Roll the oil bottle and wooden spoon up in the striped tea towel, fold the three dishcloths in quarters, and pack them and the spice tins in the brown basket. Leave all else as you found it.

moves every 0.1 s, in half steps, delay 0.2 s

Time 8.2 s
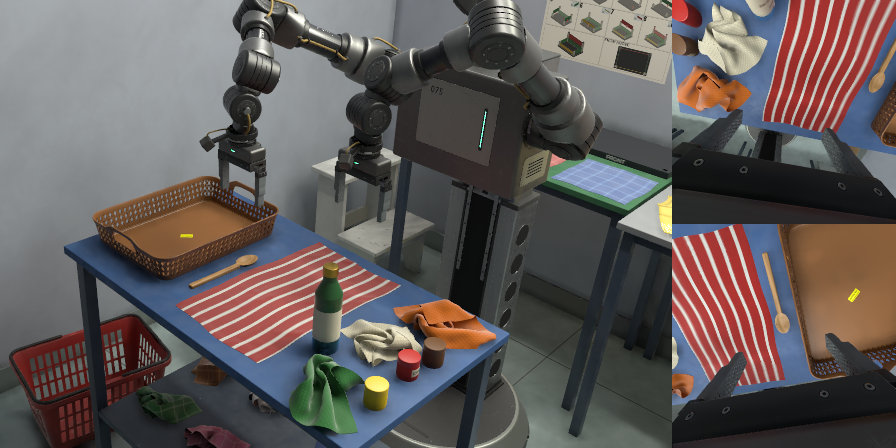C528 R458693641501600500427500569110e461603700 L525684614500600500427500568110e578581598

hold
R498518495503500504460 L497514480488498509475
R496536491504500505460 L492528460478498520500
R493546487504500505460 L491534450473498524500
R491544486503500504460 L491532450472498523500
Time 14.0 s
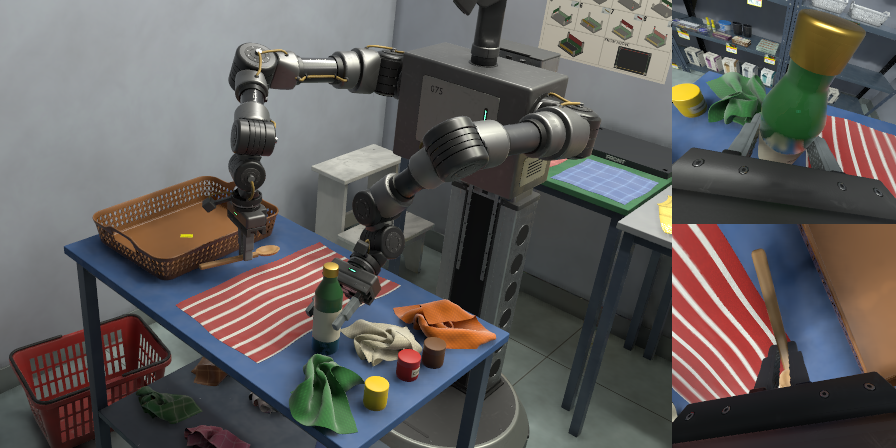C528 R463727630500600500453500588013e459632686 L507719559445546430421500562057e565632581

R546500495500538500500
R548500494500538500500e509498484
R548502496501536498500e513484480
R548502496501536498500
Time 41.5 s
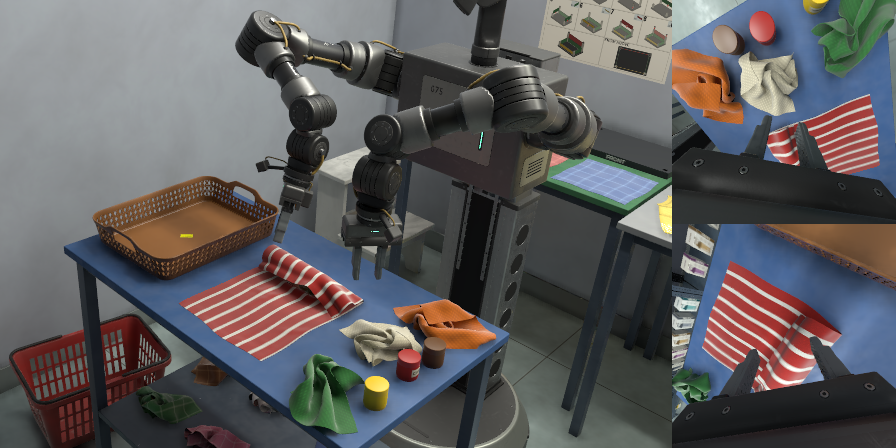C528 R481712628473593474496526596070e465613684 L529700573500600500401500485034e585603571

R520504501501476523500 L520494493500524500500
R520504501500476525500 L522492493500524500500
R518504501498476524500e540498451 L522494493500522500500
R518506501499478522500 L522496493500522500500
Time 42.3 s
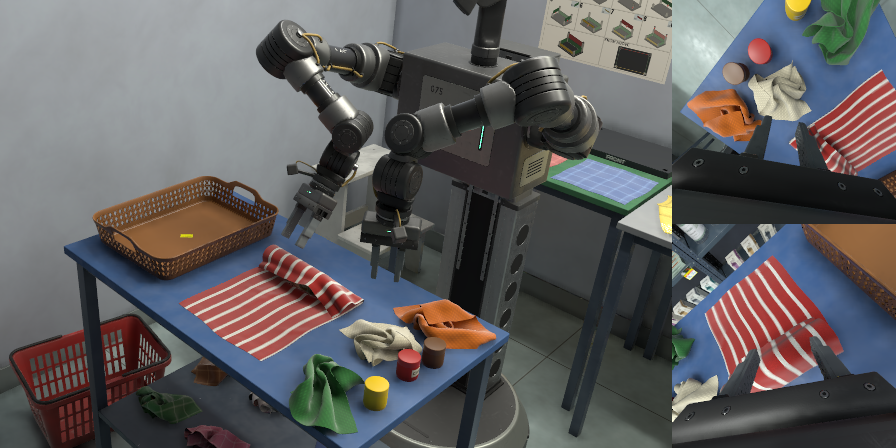C528 R489714628455580460454518587070e479613665 L538698569499600500402499519034e593598568

R520504501500476525500e591508433 L523494492500522500500
R521502500500478525500e589520436 L520492493500522500500
R521504500499478522500e603526439 L519494494501524498500e513482505
R519510499500478521500 L519496494501522498500e507470517
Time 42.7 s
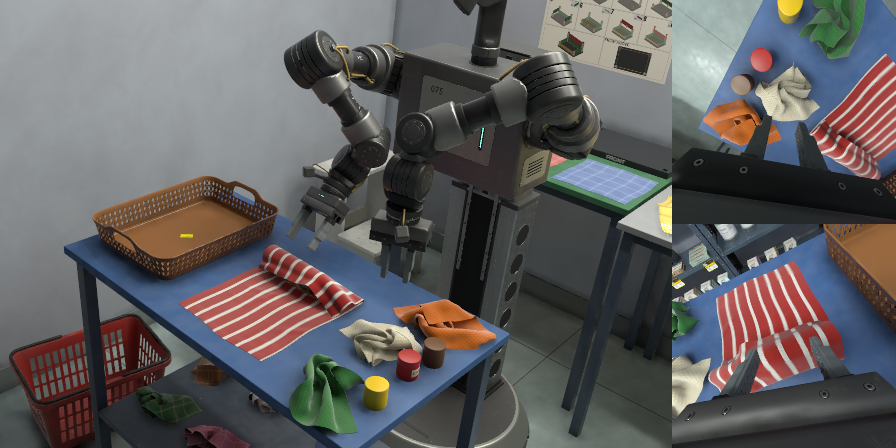C528 R493715628449571451437508577070e495614652 L542697567499600500407499536034e598596567

R508530493500486513500 L514496496e502474517
R498548492e492562489 L504496500500504500500
R494538494500500500500 L497500501
R495516497
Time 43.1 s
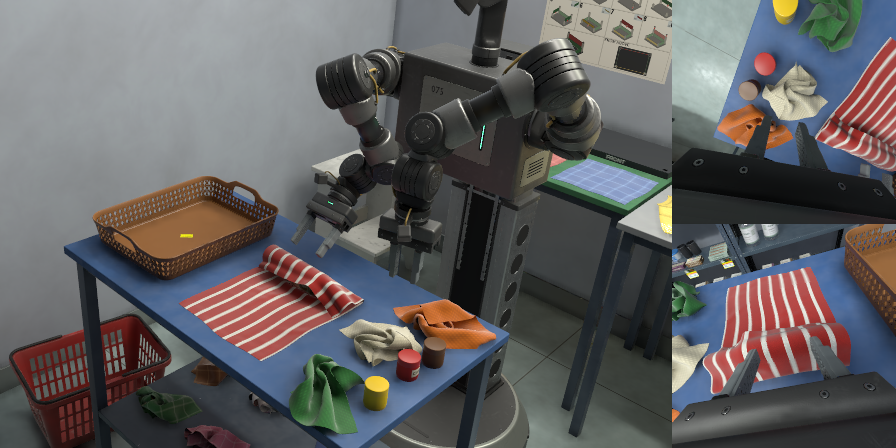C528 R497719627448565444427500568070e512622642 L546696566500600501412499547034e599591570

hold
hold
hold
hold
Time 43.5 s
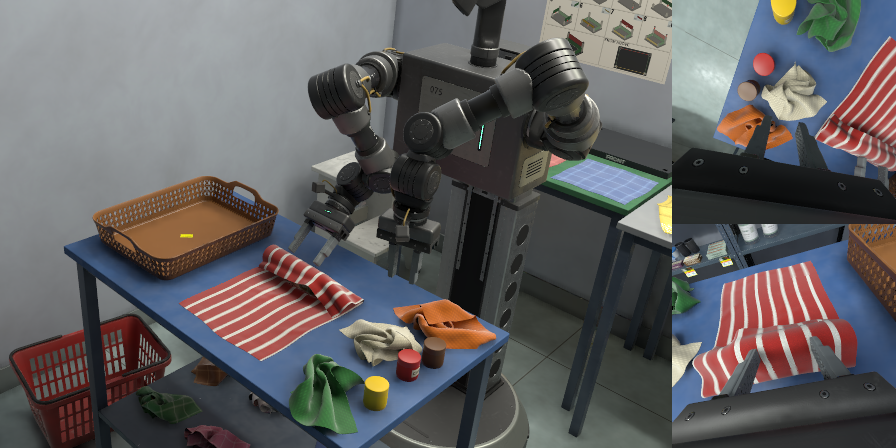C528 R496723627448565444427500568070e509627642 L545696566500600501412499547034e599591570

R498502499
hold
hold
R500498500
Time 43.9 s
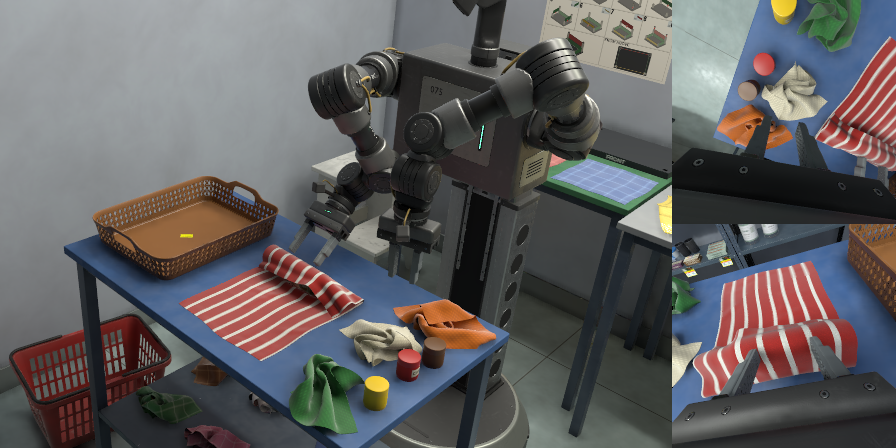C528 R496723627448565444427500568070e509627642 L545696566500600501412499547034e599591570

hold
hold
hold
R499500502507500495500
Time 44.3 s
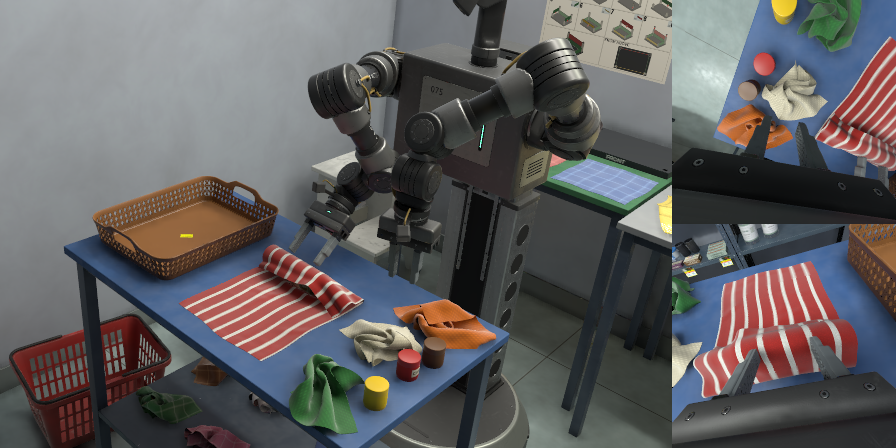C528 R496723627448565444427500568070e508627642 L545696566500600501412499547034e599591570

R498500504513500489500
R496500500515500485500
R496500500515500485500
R499498497510500490500
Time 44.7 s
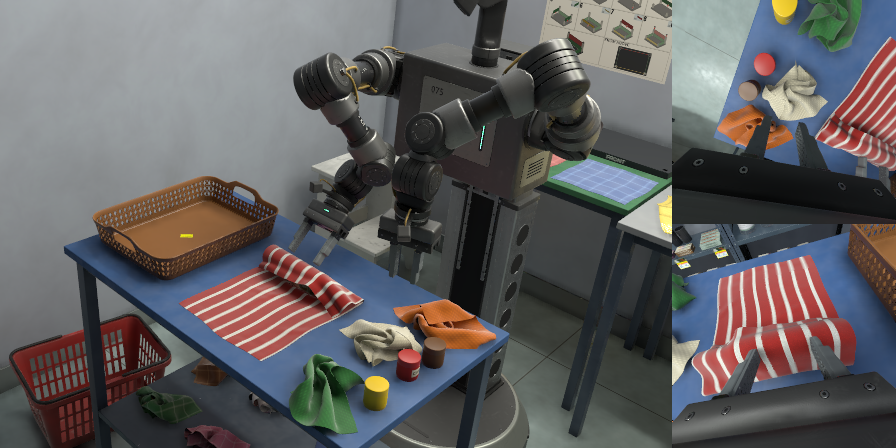C528 R495723627451571449427499569070e500624646 L546696566500600501412499547034e599591570

hold
hold
R502500501
hold
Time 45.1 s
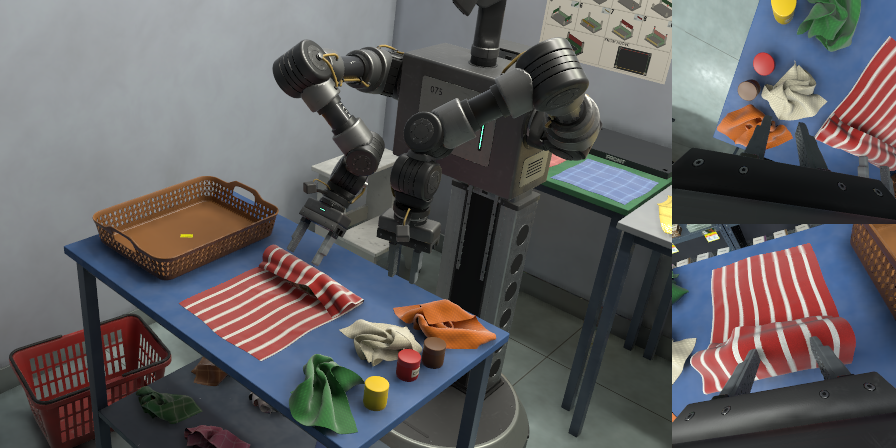C528 R495723626455576453427500569070e489620654 L545696566500600501412499547034e599591570

hold
R499500502
R501500503
hold
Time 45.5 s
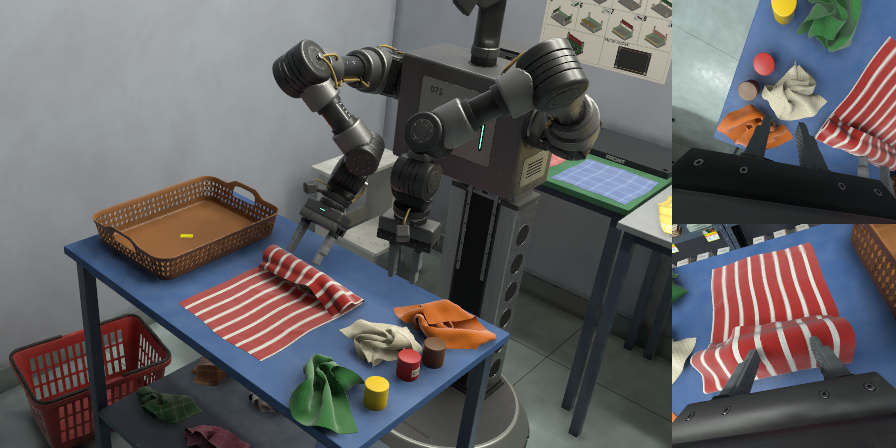C528 R495723627455576453427500569070e489620654 L545696566500600501412499547034e599591570

hold
hold
R498502499
R499504497
R499504497
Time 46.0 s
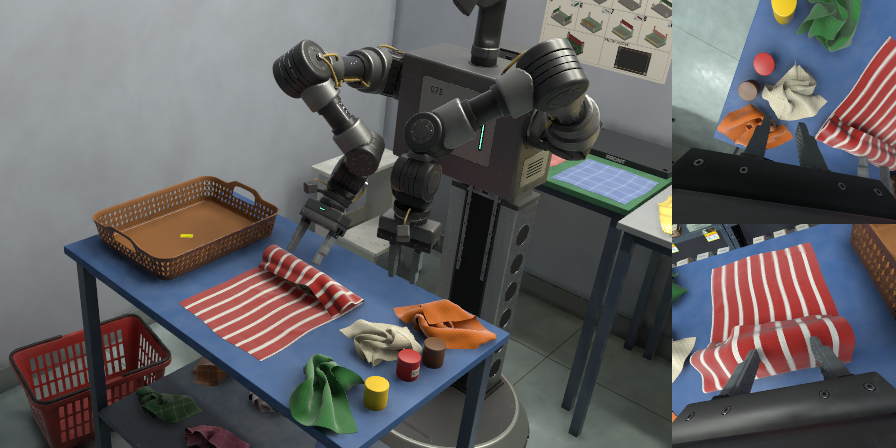C528 R495723627455576453427500569070e489620654 L545696566500600501412499547034e599591570

R501504498
R500504500
hold
R499502497497498501500
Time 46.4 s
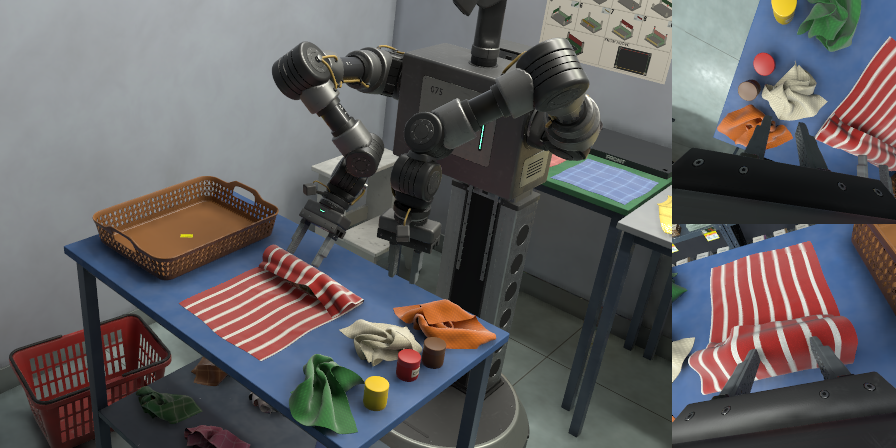C528 R495724626455576453427500569070e489621654 L545696566500600501412499547034e599591570

R495500493496498503500
R491498491496500503500
R490498490495500504500
R490500490495500504500
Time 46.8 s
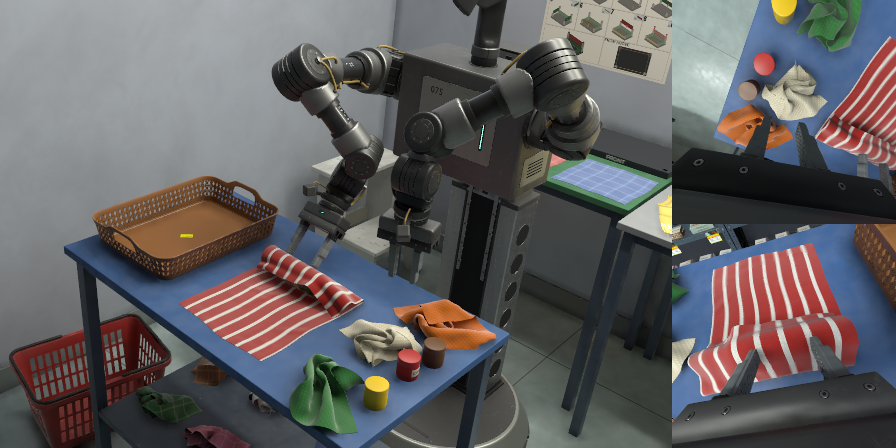C528 R494724625455575452427500568070e489622654 L545696566500600501412499547034e599591570

R490500490495500504500
R490500490495500504500
R490500490495500504500
R491500488495500504500
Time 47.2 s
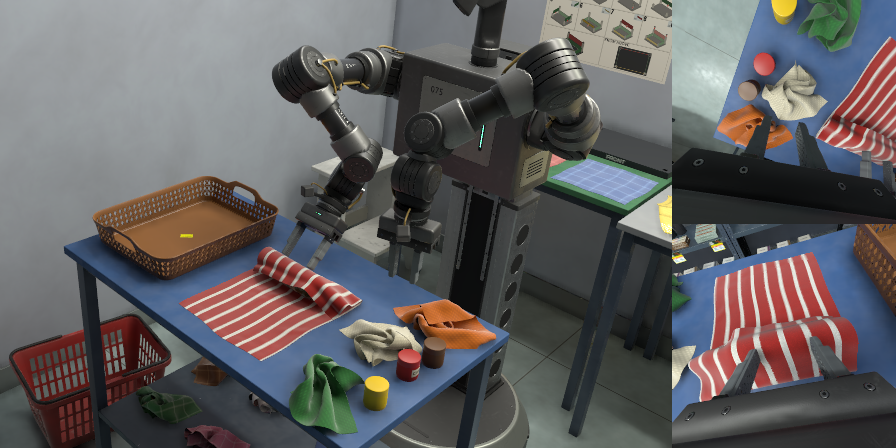C528 R492724623453572449427500568070e489623653 L545696566500600501412499547034e599591570

R491500488495500504500
R490500490495500504500
R490502490495500504500
R488502489495500504500
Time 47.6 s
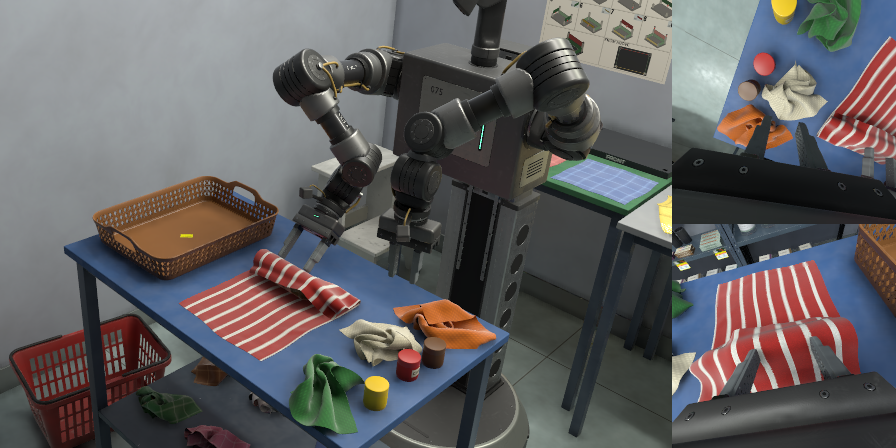C528 R490724621450569447427500568070e489624653 L545696566500600501412499547034e599591570

R490502490496500503500
R490502490496500503500
R490504490495500504500
R491504488495500504500
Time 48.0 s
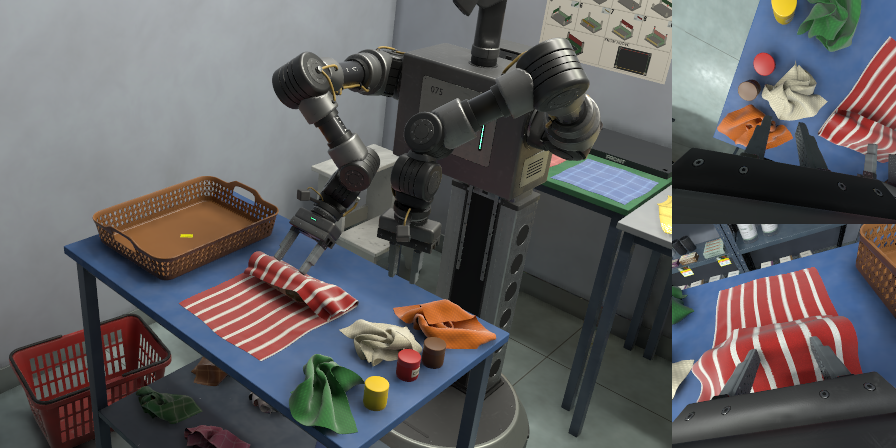C528 R487724619449566445427500568070e489626653 L545696566500600501412499547034e599591570

R491504488495500504500
R488504489495500504500
R490504490495500504500
R490502490495500504500
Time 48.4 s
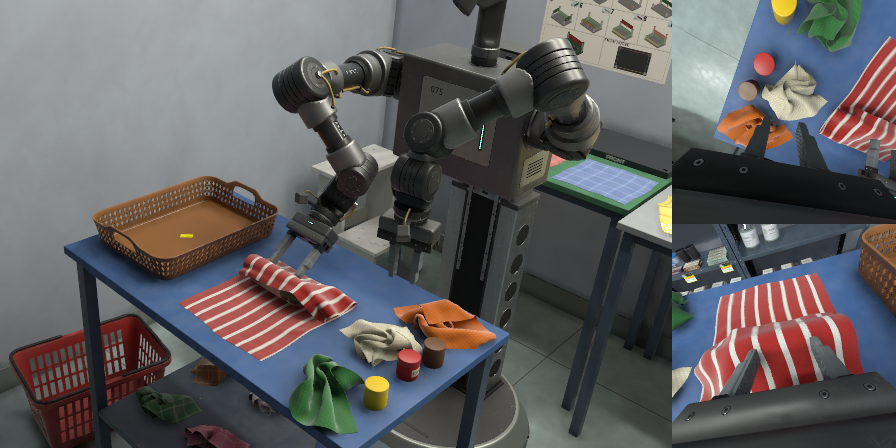C528 R485725616446562443427500568070e489628652 L545696566500600501412499547034e599591570

R490502490495500504500
R490504490495500504500
R491504488496500503500
R491504488497500501500
